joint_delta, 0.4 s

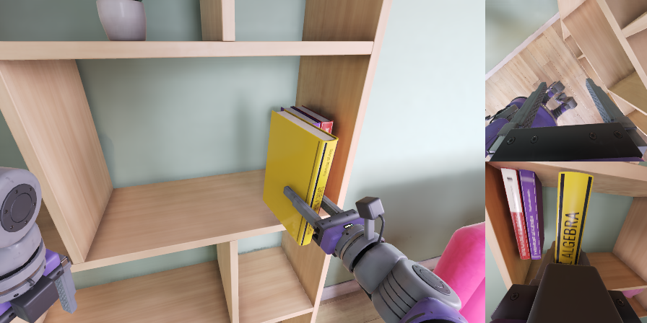R joints 27 -34 76 118 40 66, 452 -235 1051, 98 16 6, -16 99 1, 32. L joints -5 -15 48 -12 71 -113, 337 197 964, 11 18 -98, 86 -52 0, 80. Torso joints 21. Head -15 27. Camera 97 -24 1320, 86 -23 -46, -26 -97 0

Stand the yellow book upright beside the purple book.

R423601517609344374490 L537484511511494474500
